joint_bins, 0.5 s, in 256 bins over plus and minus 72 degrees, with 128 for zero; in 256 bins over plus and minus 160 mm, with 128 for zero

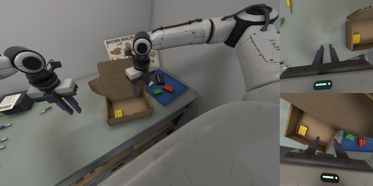R joints 109 50 -111 111 97 -78 55, 441 -226 125, 4 0 -100, 6 -100 1, 61. L joints 103 23 -107 86 103 -79 44, 499 98 123, 0 0 -100, -27 -96 0, 24. Torso joints 398. Base. Head -31 48. Camera 138 -41 515, 57 -34 -74, -52 -86 0

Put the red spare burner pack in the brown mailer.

126 155 126 117 125 124 68 122 128 128 128 128 128 128 128 47 129 128 128 128 128 128
